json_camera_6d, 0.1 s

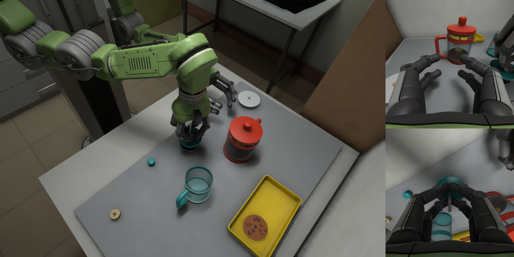R -8 10 636, -4 59 81, 94 -26 23, 0, tips 18 -7 145, 18 6 146, -18 8 146, -18 -5 145. L 98 -75 694, 52 81 -26, -83 42 -35, 36, tips 18 26 146, 18 -26 146, -18 -25 146, -18 26 146. Base. Camera 600, 4 -59 -81
{"right": {"position": [-0.008, 0.010, 0.636], "rotation": [-0.350, -0.767, 0.538, 0.936, -0.263, 0.234], "gripper": 0.000, "thumb": [0.018, -0.007, 0.145], "index": [0.018, 0.006, 0.146], "middle": [-0.018, 0.008, 0.146], "ring": [-0.018, -0.005, 0.145]}, "left": {"position": [0.098, -0.075, 0.694], "rotation": [0.171, -0.404, -0.899, -0.835, 0.425, -0.350], "gripper": 0.036, "thumb": [0.018, 0.026, 0.146], "index": [0.018, -0.026, 0.146], "middle": [-0.018, -0.025, 0.146], "ring": [-0.018, 0.026, 0.146]}, "base": [0.000, 0.000, 0.000]}

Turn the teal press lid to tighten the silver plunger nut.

{"right": {"position": [-0.008, 0.011, 0.636], "rotation": [-0.760, -0.543, 0.357, 0.649, -0.601, 0.466], "gripper": 0.000, "thumb": [0.018, -0.004, 0.145], "index": [0.018, 0.003, 0.144], "middle": [-0.018, 0.005, 0.145], "ring": [-0.018, -0.003, 0.144]}, "left": {"position": [0.098, -0.075, 0.694], "rotation": [0.171, -0.404, -0.899, -0.835, 0.425, -0.350], "gripper": 0.036, "thumb": [0.018, 0.025, 0.146], "index": [0.018, -0.025, 0.146], "middle": [-0.018, -0.025, 0.146], "ring": [-0.018, 0.026, 0.146]}, "base": [0.000, 0.000, 0.000]}
